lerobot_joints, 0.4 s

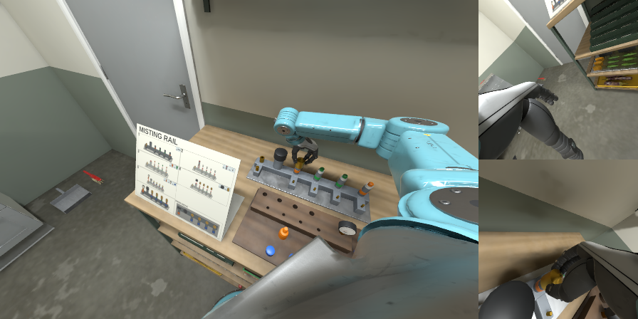R joints 62 67 -71 101 56 -113 146, 386 -486 968, 0 0 -100, -43 -90 0, 25, tips 15 27 124, 24 67 125, 5 68 125. L joints -58 34 11 112 22 -15 14, 150 400 754, 0 0 -100, -100 0 0, 96, tips 15 12 123, 21 -106 124, 4 -106 125. Torso joints 380. Base. Head -30 46. Camera 116 -40 1438, 61 -35 -71, -50 -87 0
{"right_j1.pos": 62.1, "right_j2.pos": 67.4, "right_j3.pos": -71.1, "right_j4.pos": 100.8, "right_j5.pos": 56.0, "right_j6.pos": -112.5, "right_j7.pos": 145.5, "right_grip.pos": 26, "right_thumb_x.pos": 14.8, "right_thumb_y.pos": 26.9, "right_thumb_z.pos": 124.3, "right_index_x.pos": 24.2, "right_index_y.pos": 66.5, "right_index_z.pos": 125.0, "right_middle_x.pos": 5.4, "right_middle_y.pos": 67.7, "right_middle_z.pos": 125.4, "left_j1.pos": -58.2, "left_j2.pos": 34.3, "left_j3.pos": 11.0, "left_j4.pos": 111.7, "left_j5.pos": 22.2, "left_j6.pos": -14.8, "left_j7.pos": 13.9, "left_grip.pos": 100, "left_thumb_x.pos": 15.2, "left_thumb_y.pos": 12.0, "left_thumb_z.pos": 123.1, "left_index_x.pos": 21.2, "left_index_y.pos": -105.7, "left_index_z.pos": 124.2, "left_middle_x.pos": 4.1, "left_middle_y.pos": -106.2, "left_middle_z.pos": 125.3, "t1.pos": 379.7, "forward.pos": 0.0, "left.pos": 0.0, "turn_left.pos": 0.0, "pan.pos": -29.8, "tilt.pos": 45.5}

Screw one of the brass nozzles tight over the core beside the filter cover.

{"right_j1.pos": 70.6, "right_j2.pos": 63.0, "right_j3.pos": -78.8, "right_j4.pos": 88.1, "right_j5.pos": 70.3, "right_j6.pos": -115.7, "right_j7.pos": 164.6, "right_grip.pos": 11, "right_thumb_x.pos": 17.7, "right_thumb_y.pos": 50.5, "right_thumb_z.pos": 116.5, "right_index_x.pos": 22.1, "right_index_y.pos": 56.0, "right_index_z.pos": 122.3, "right_middle_x.pos": 5.4, "right_middle_y.pos": 55.7, "right_middle_z.pos": 121.2, "left_j1.pos": -58.4, "left_j2.pos": 34.3, "left_j3.pos": 11.1, "left_j4.pos": 111.7, "left_j5.pos": 22.3, "left_j6.pos": -14.7, "left_j7.pos": 13.9, "left_grip.pos": 100, "left_thumb_x.pos": 15.2, "left_thumb_y.pos": 12.0, "left_thumb_z.pos": 123.1, "left_index_x.pos": 21.2, "left_index_y.pos": -105.7, "left_index_z.pos": 124.2, "left_middle_x.pos": 4.1, "left_middle_y.pos": -106.2, "left_middle_z.pos": 125.3, "t1.pos": 379.2, "forward.pos": 0.0, "left.pos": 0.1, "turn_left.pos": 0.0, "pan.pos": -29.8, "tilt.pos": 45.5}
